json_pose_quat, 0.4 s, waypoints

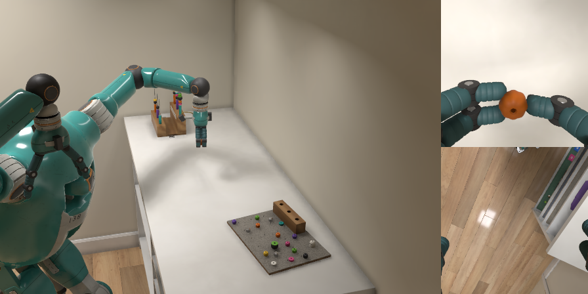R 279 -285 1166, -1 0 -100, 47 88 0, 126, tips 0 -75 146, 12 74 147, -12 74 147. L 379 490 932, 0 1 -100, -35 94 1, 15, tips 0 18 129, 12 -15 131, -12 -15 130. Base. Camera 972 -1201 1772, -26 86 -43, 96 29 0
{"right": {"position": [0.279, -0.285, 1.166], "rotation": [0.004, -0.243, -0.970, 0.000], "gripper": 0.126, "thumb": [0.000, -0.075, 0.146], "index": [0.012, 0.074, 0.147], "middle": [-0.012, 0.074, 0.147]}, "left": {"position": [0.379, 0.490, 0.932], "rotation": [0.001, -0.178, 0.984, 0.003], "gripper": 0.015, "thumb": [0.000, 0.018, 0.129], "index": [0.012, -0.015, 0.131], "middle": [-0.012, -0.015, 0.130]}, "base": [0.000, 0.000, 0.000]}

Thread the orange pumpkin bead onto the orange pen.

{"right": {"position": [0.278, -0.284, 1.166], "rotation": [0.003, -0.243, -0.970, 0.001]}, "left": {"position": [0.378, 0.491, 0.932], "rotation": [0.001, -0.178, 0.984, 0.002], "gripper": 0.001, "thumb": [0.000, 0.015, 0.128], "index": [0.012, -0.013, 0.130], "middle": [-0.012, -0.012, 0.130]}, "base": [-0.053, 0.062, -0.002]}
